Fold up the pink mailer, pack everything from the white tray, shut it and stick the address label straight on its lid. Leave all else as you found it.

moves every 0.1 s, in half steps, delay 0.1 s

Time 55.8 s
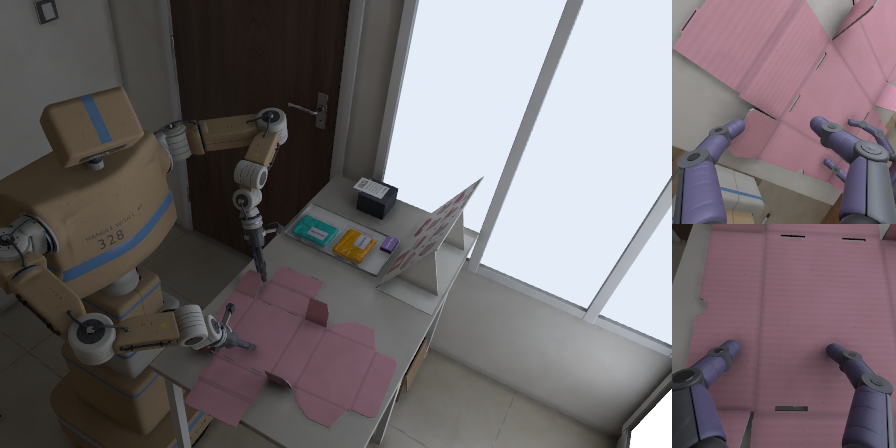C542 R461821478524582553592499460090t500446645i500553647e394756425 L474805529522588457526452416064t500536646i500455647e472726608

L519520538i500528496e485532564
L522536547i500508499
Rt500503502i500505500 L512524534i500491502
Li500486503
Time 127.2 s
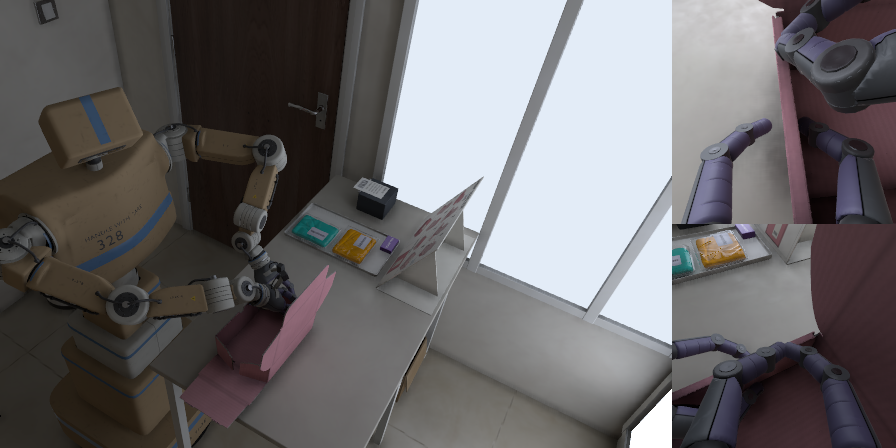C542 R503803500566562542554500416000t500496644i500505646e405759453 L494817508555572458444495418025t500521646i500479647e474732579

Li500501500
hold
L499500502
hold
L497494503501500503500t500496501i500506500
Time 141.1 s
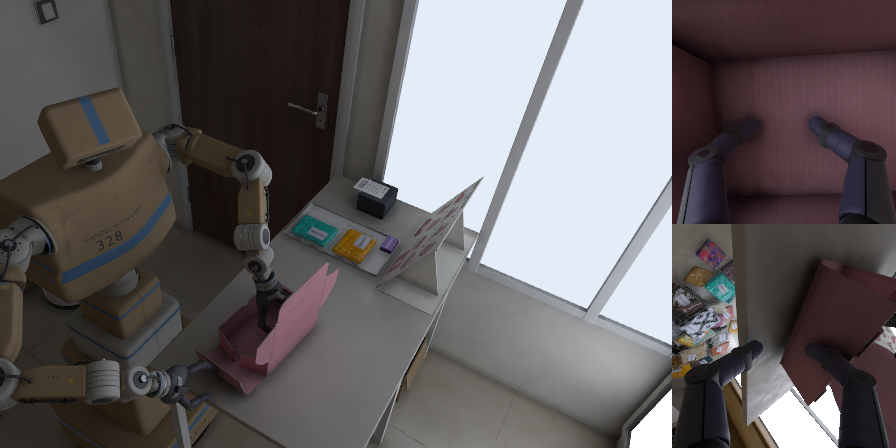C542 R451814440562564546519431570043t500470646i500530647e355762400 L490821493525595482442500419051t500534646i500466647e464730553

R528502543511494493500 Li500507500
R525510540508496494500
R521518532500500500500
R517518525497502501500i500503501 Lt500493500i500508501
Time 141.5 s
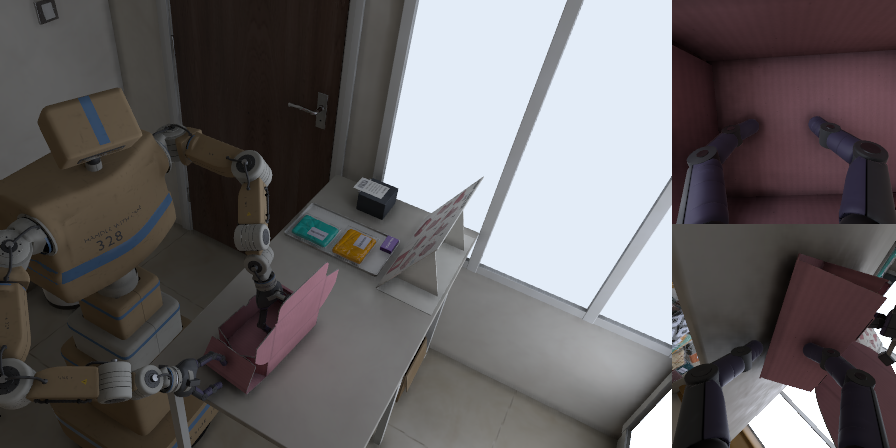C542 R457817448562559551515427567041t500470646i500528646e360766403 L490821493525595482442501419052t500534646i500466646e464730553

R511510518503498497500i500504501
R506502515506496494500
R504496512506498496500t500497501i500504501
R508490515t500497501 Li500509501
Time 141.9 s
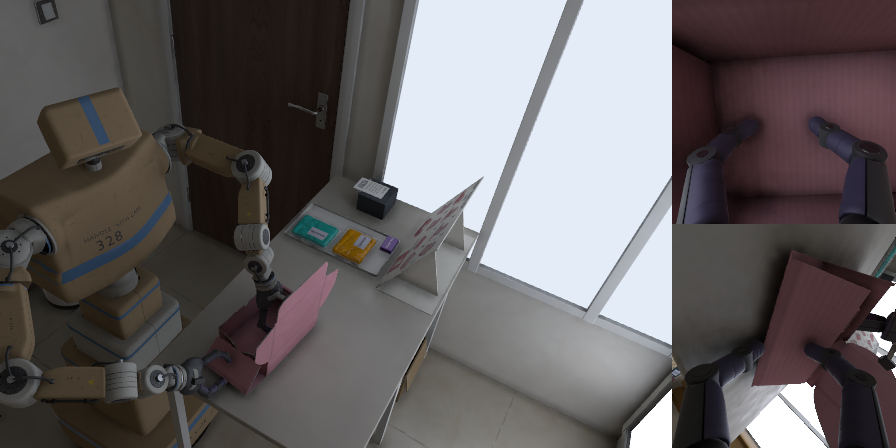C542 R458817450563556553512425565043t500470645i500530646e360767405 L490821493526595482442501419051t500534646i500465646e464730553

R509482516497502503500
R509476516494502504500
R511472516494502504500 Lt500493500i500510500
R510476514495502503500t500503499i500497499
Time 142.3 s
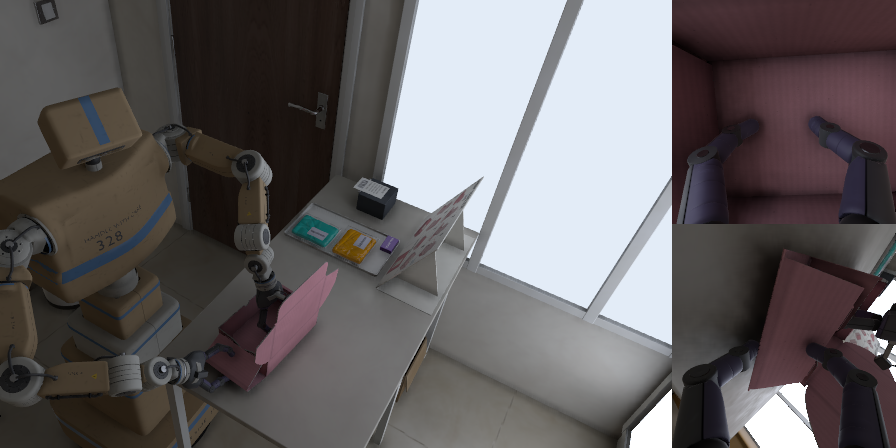C542 R460813453562559551515427566049t500466647i500531647e363765405 L490821493525595482442500419051t500534646i500466647e464730553

R506484508t500509498i500490498
Rt500514497i500482496 Lt500492500
Rt500520495i500476493 Li500510501
Rt500518496i500481495 Li500511501
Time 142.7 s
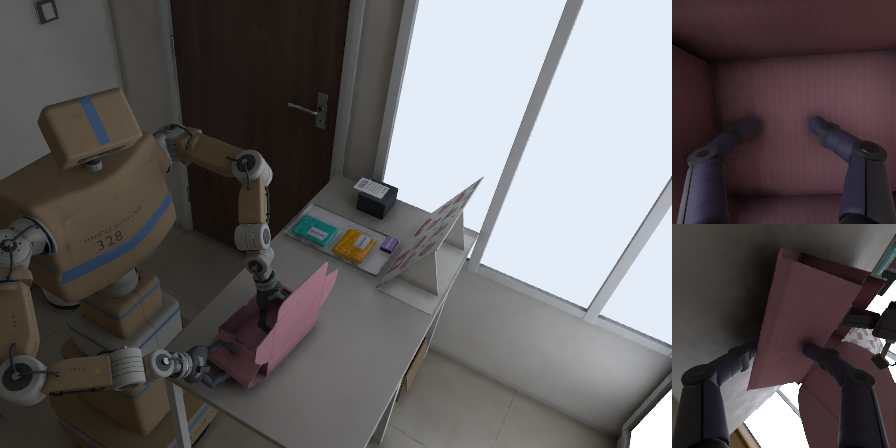C542 R461812453563560550516427567038t500468646i500523645e364765405 L490821493525595482442500419051t500534646i500466647e465730553

Rt500512497i500491498
Rt500507498i500500501 Li500511500
R504494508t500505499i500504502
R509486516497500501500t500504499i500506502 Li500512500
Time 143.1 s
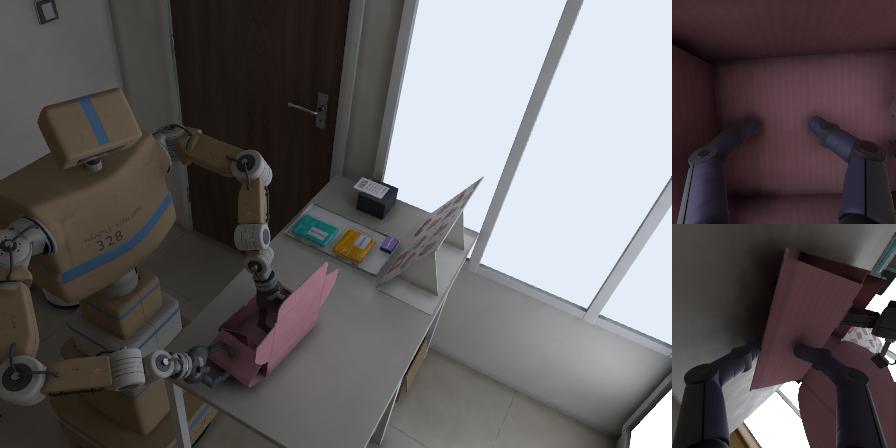C542 R461811453563560550516427567032t500469646i500517643e364765405 L490821493525595482442500419051t500534646i500466647e465729553

R516478522496498501500t500503499i500508502
R518474527497498501500t500502499i500508502 Lt500491500
R516478527497500503500i500506502 Lt500491499
R521480532489506509500t500499500 Li500512499
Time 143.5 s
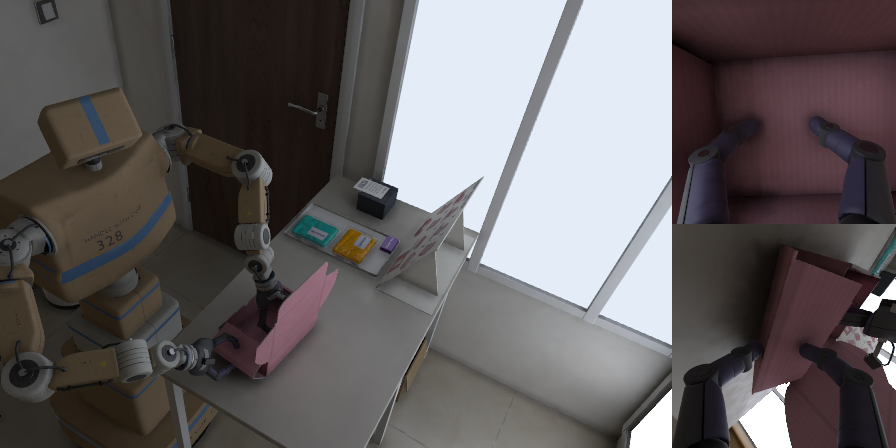C542 R464807458562561550516429568039t500470645i500525645e369763406 L490821493525595482442500419051t500534647i500466647e465729553

R524486535478510516500i500503501
R523490533473512518500e571454532
R521496526473512518500i500502500 Li500513499
R520498523473512518500i500501500
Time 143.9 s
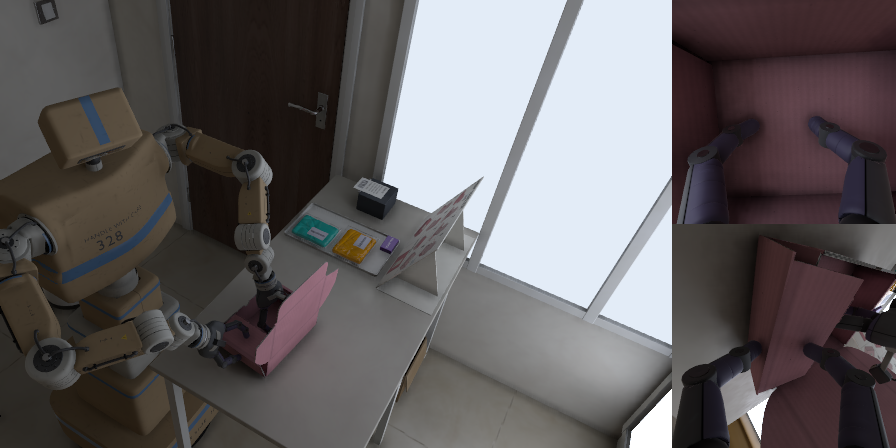C542 R469806464557575534529443577043t500469645i500529646e383755413 L490821493525595482442500419051t500534646i500466647e465730553

R516500522473510516500t500502500i500497499
R511506516484506509500t500505500i500493499
R507514511492504506500 Li500513499
R499524510486506510500t500505500i500493499 Lt500490499
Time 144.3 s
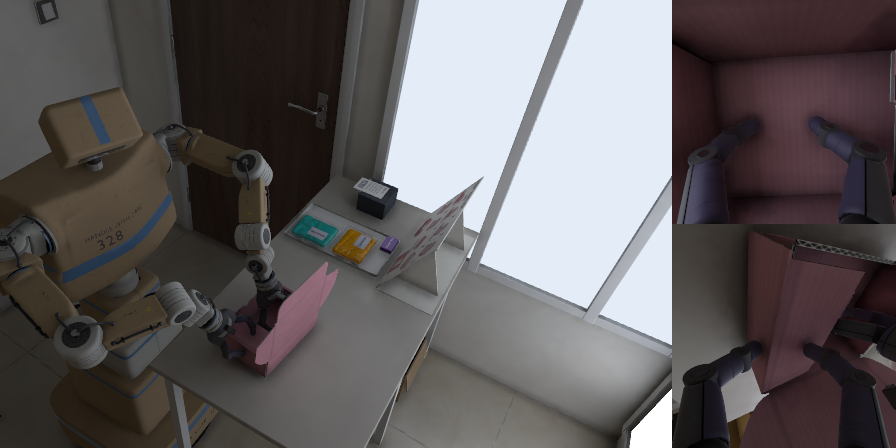C542 R471807466552583522537456581039t500470645i500526646e392750421 L490821493525595482442500418051t500534646i500466646e464730553

R497528514478508514500i500496499
R499518515484506511500t500502500i500499500
R499508508t500502500i500502501 Li500514499
Rt500502500i500503501
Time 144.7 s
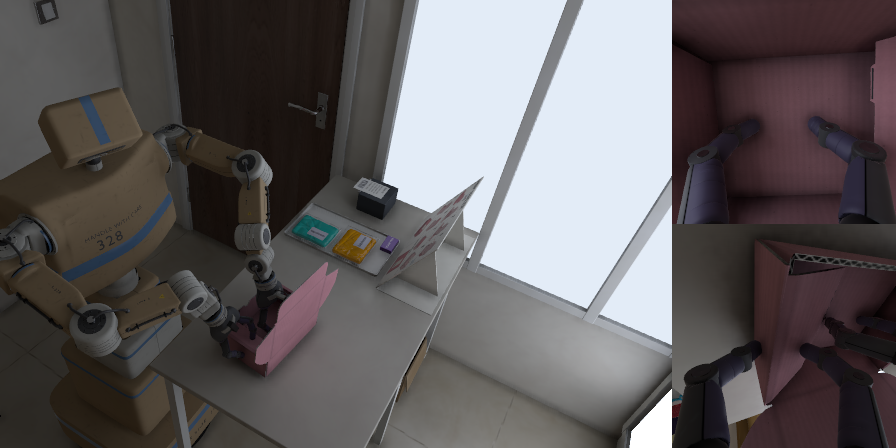C542 R470811467546588511543467584039t500469646i500525645e397748427 L490821493525595482442500418050t500533646i500467646e465730553

Rt500502500i500503501
Rt500501500
hold
hold
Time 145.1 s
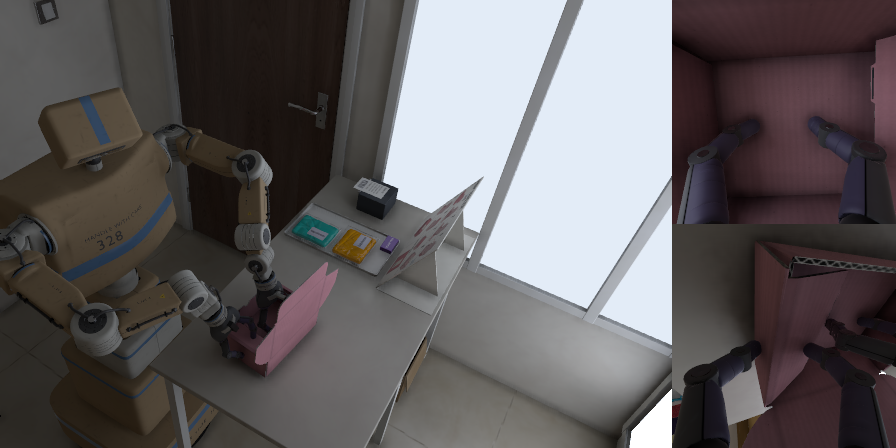C542 R470811467546588511543467584043t500469646i500528646e397748427 L490821493525595482442500418050t500533646i500467646e464730553

R491516509489506507500
R481530513479510512500t500506499i500493499e530486548
R478534514474510515500i500491498e533478558 Li500514500
R477532511475510513500t500506499e532478561
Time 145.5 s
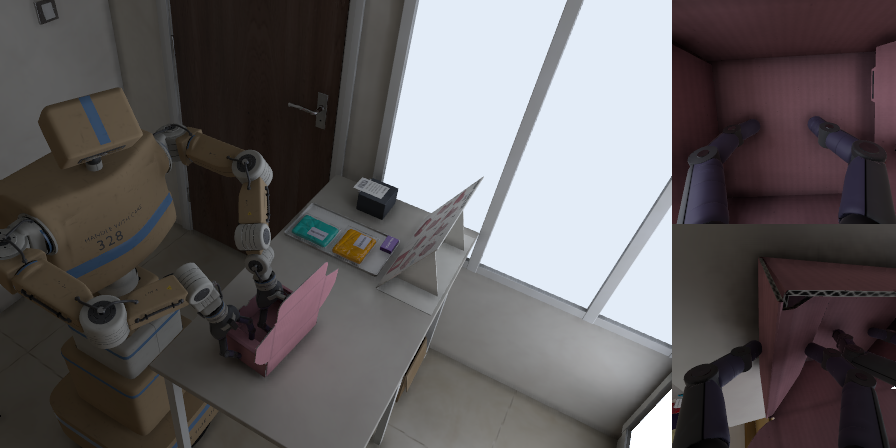C542 R468816469541591499549479584039t500471646i500527646e401746435 L490821493525595482442500418049t500533646i500467646e464730553

R477526511478510509500t500506499i500492498e524488554
R478518508483506507500t500507499i500492499e516490539
R485510501t500507499i500491499e508494520 Li500512500
R491504495497502503500t500507498i500490498e503492505
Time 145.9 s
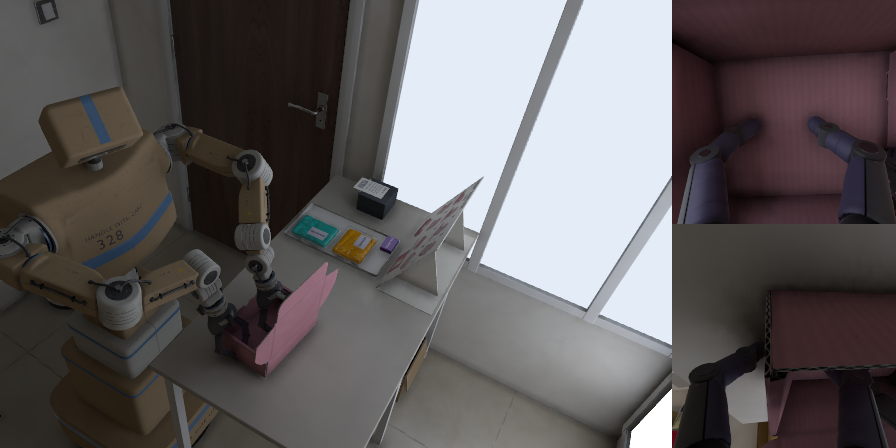C542 R464820470536592486554492584027t500477645i500521645e405744442 L490821493525595482442500418048t500533646i500468647e464729553

Rt500508498i500489497e500492500
R496500494t500507498i500486496e499488496 Lt500492500i500511500
R494500494t500507498i500484495e499488496
R492502491t500507498i500482495e498490493
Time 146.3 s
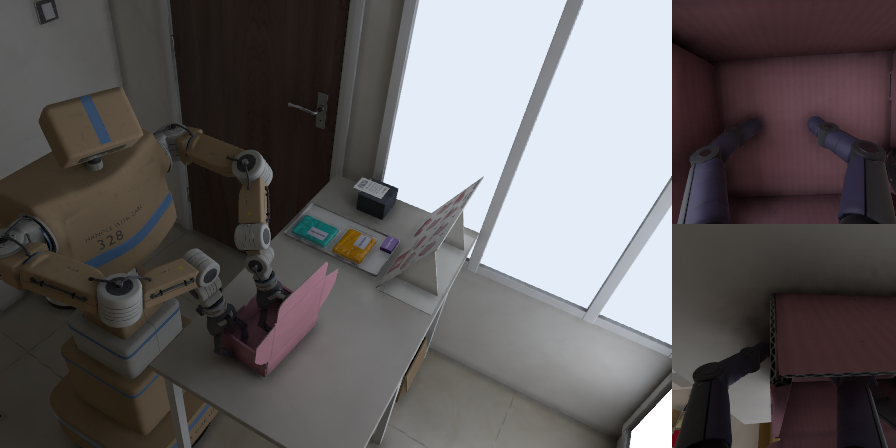C542 R463820470535592486554492583025t500480644i500522646e405741442 L490821493525595482442500418048t500533646i500468647e464729553

R492502491t500508498i500481494e498492493 Lt500493499
R491502489i500479493e498492493 Li500510500
Rt500508497i500477491e497492495
R491504489i500476491 Li500509500
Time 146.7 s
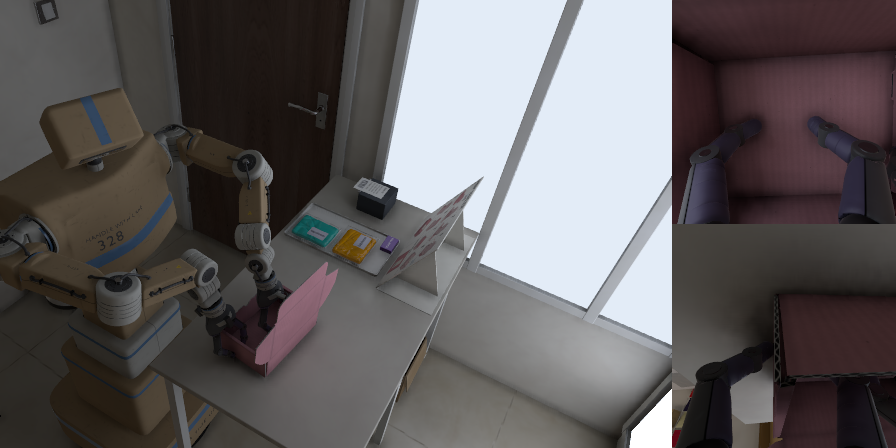C542 R463820469536592486554491583023t500483644i500522646e405739442 L490821493525595482442500418048t500533646i500469646e464729553

R491504489497500501500t500508497i500474490e500490500
Ri500473489e500488500
Rt500509496i500471488 Li500508500
Ri500470487
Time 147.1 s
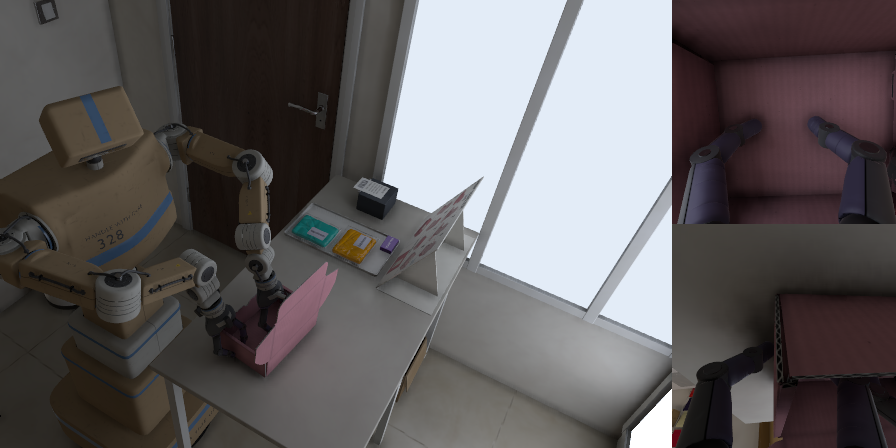C542 R463820469536592486554491584022t500483644i500523646e405737442 L490821493525595482442500418048t500533646i500469646e464729553

Rt500510496i500469487 Li500507500
Rt500511496i500468486
Rt500511495i500467485
Rt500512495i500466484 Lt500493500i500507501
Rt500513494i500464483
R490504486500500500500i500463482 Lt500494500
R489504484505498497500t500514493i500463481 Li500506501
R487502481508496494500t500514493i500461480
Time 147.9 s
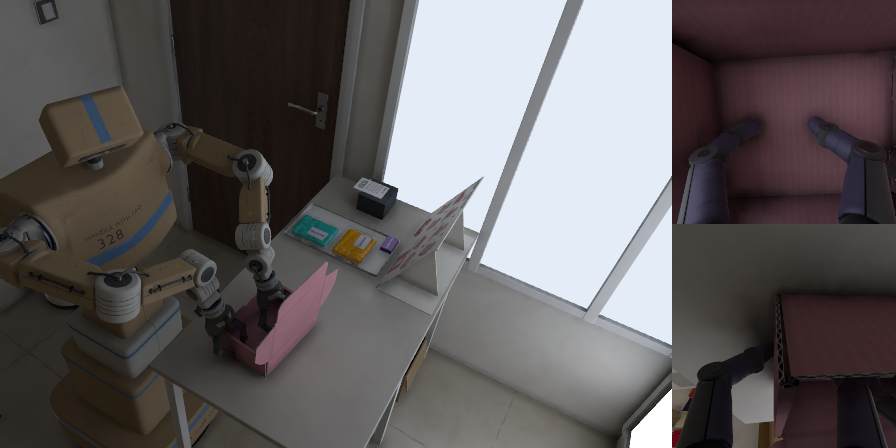C542 R463820469537592488554489584021t500485644i500523646e404737439 L490821493525595482442500418048t500533646i500468646e464729553

R485502480511494493500t500514493i500460479
R487500483511492493500t500517492i500462481 Li500505501
R490498486513492492500i500460479
R494498492514494490500t500516492 Li500503502
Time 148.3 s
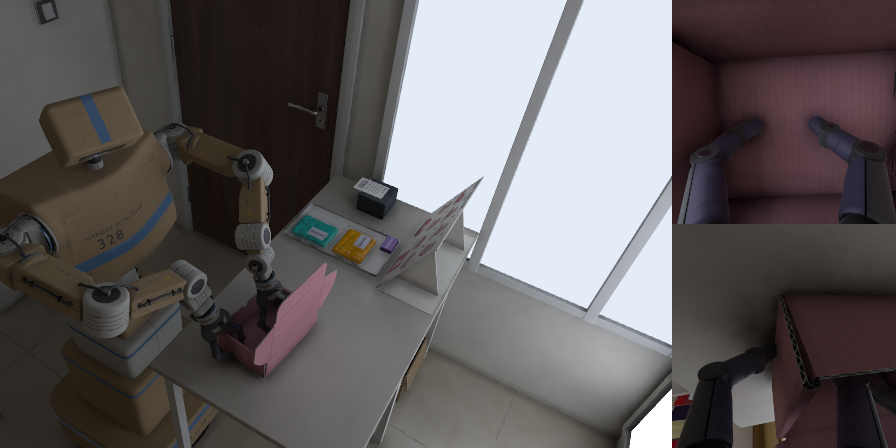C542 R462821468543590498549479585016t500488642i500520646e399740429 L490821493525595482442499418047t500534646i500470646e465729553

R497496497513494492500t500519490i500460477
R499494502t500520490i500467481 Li500502502
R501494504498500499500t500521489
R502496507487506506500t500522488i500466479 Li500501502
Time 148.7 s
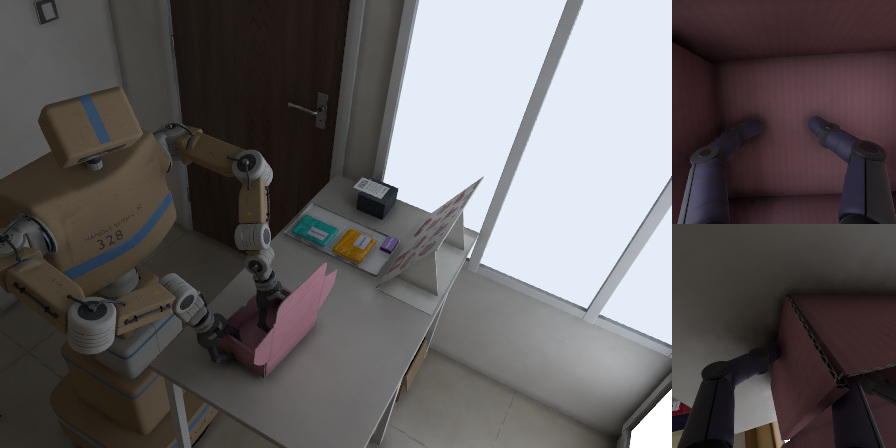C542 R461821467546588505545471584003t500491642i500510644e396741426 L489821493525595482442500418047t500533646i500469646e464729553

R506498508481510513500t500523487i500465477
R505498510478510516500t500524486i500464476 Li500501502
R505498510478510516500
Li500500502
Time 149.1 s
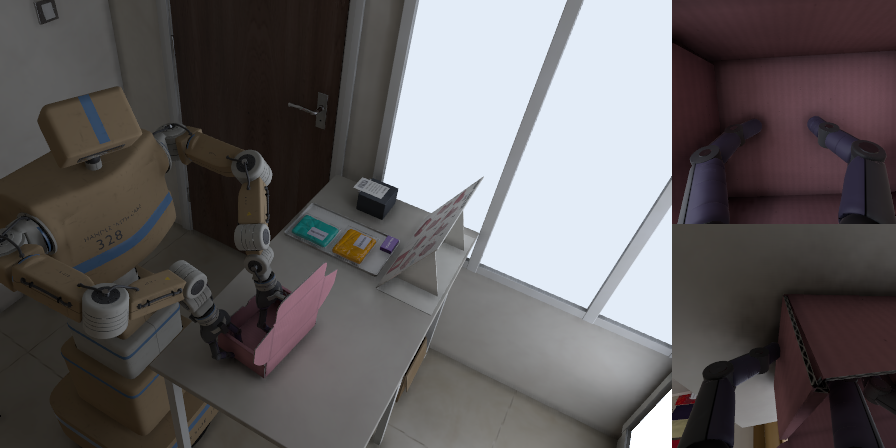C542 R462821468538592490552487584002t500490643i500509644e404738439 L489821493525595482442500418047t500533646i500469646e464729553

R503500505495502503500
Rt500526484i500466478 Li500499502
hold
L497526509t500498500i500495502
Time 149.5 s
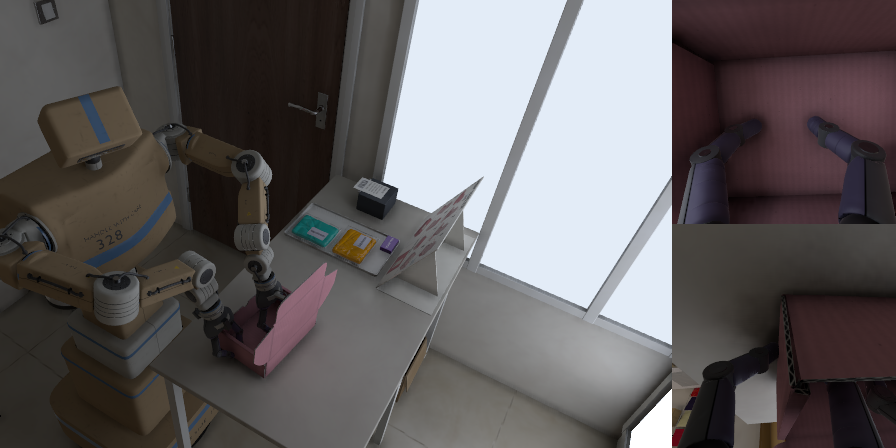C542 R462821468535592486554492584002t500490643i500509644e405738441 L489821493525595482442500418047t500533646i500469646e464729553

L499516510i500494502
L499506510t500499500i500493502
L497494509t500499500i500492502
L497484508t500501500i500491502
L497484503t500503500i500492501
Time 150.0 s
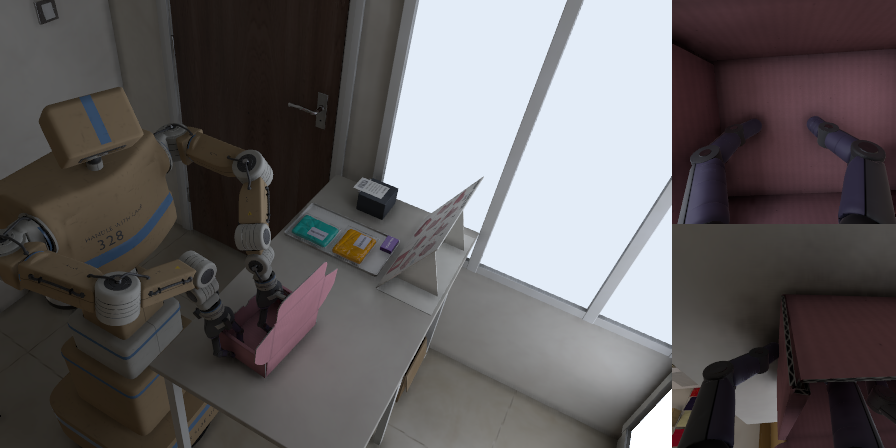C542 R462821468535592486554492584002t500490643i500509644e405738441 L490820494524596483442501418051t500532646i500464648e464728553

L496490501t500504500i500500499
Li500503498
Lt500502500
L497494501t500495500i500506499
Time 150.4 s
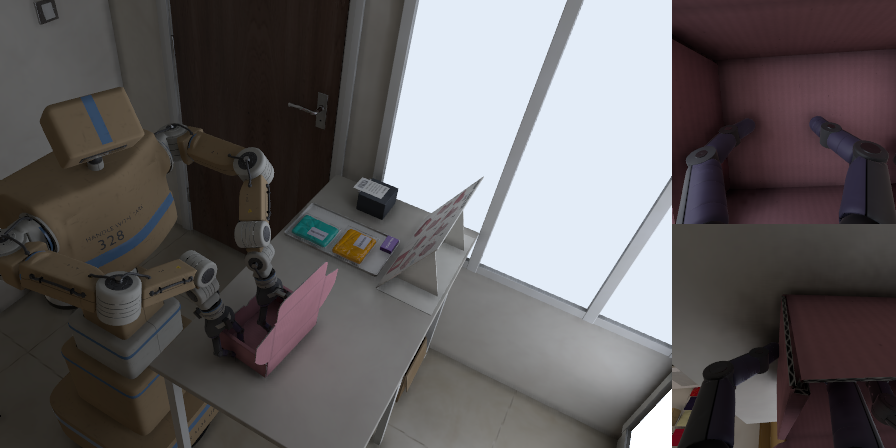C542 R462821468535592486554492584002t500490643i500509644e405738441 L489819494524595483442500418056t500536646i500463647e464727553

L497478501t500495500i500505500
L497460501t500495500i500505500
Rt500527483i500467478 L497440501499498502500t500495500i500505500
L497426501498494506500t500495500i500505500
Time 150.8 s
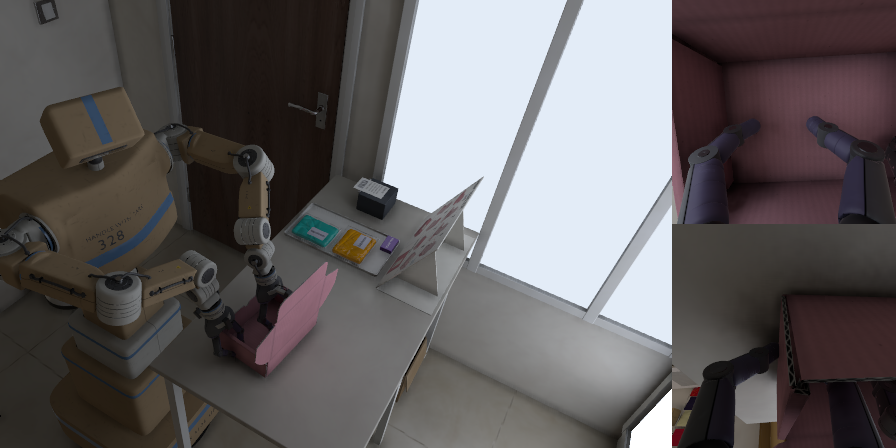C542 R462821468535592486554492584002t500490643i500509644e405738441 L489813494524596483442500418046t500531646i500468647e464722555

L496434499495482515500t500495500i500505500
L494452494490472524500t500495500i500505500
L491468491485462533500t500495500i500505500
L489476490483454539500t500495500i500505500
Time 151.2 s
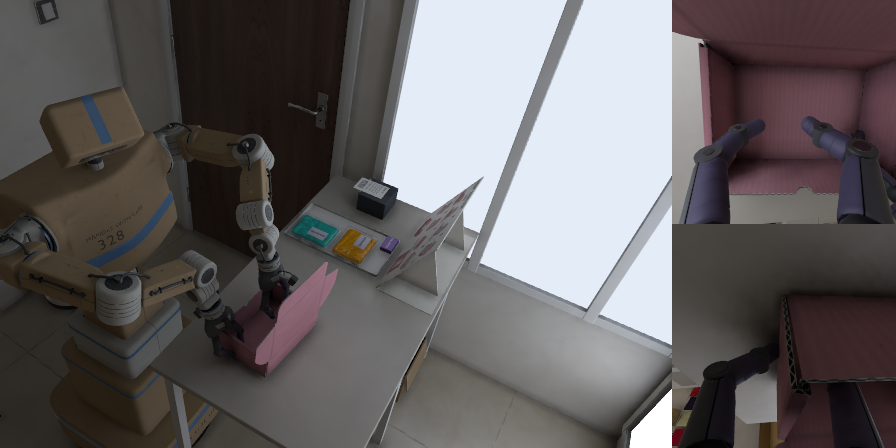C542 R462821468535592486554492584002t500490643i500509644e405738441 L488801492515597480456489411034t500525646i500474647e465719557

L489482490484452541500t500495500i500505500
L489484490484454541500t500495500i500505500
L489482490482452540500t500495500i500505500
L486484491480450542500t500495500i500505500
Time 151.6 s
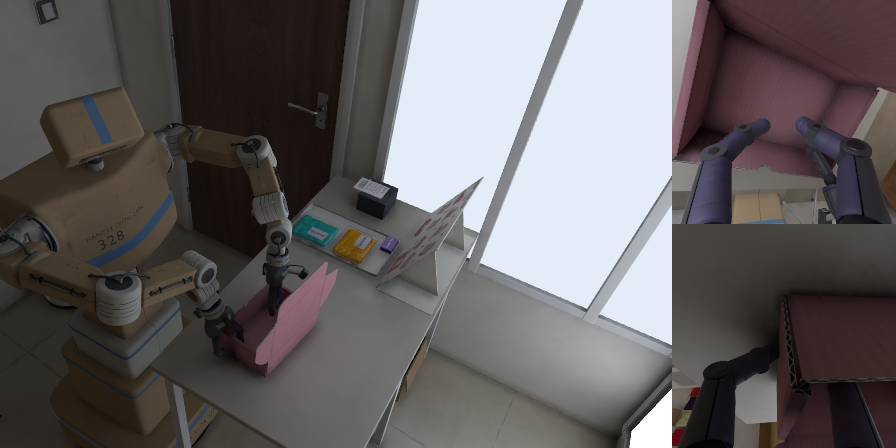C542 R462821468535592486554492584002t500490643i500509644e405738441 L486797490494595470495470405023t500519646i500479647e467723560

L489486490480452542500t500495500i500505500
L490488486482454540500t500495500i500505500
L489492482482452542500t500495500i500505500
L490496480482452542500t500495500i500505500
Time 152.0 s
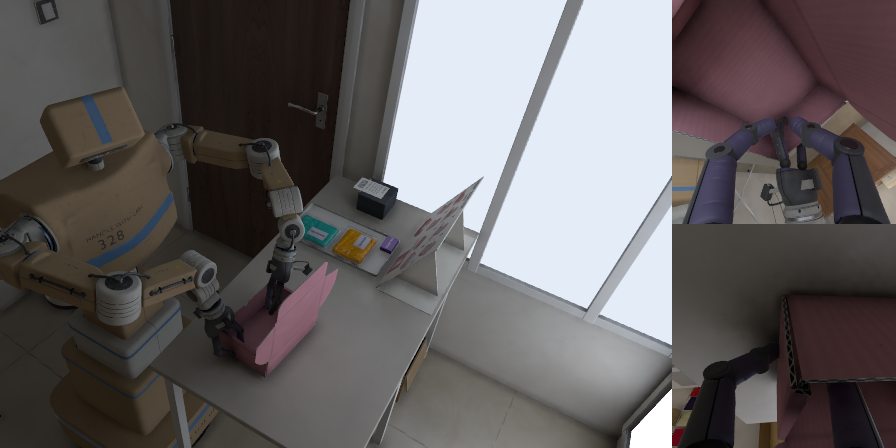C542 R462821468535592486554492584002t500490643i500509644e405738441 L484794486480586453539463416011t500513646i500485647e471730568

L491498476482452542500t500495500i500505500
Ri500467479 L492500474482454540500t500495500i500505500
L492502472482452540500t500496500i500505500
L492502472480452540500i500505500
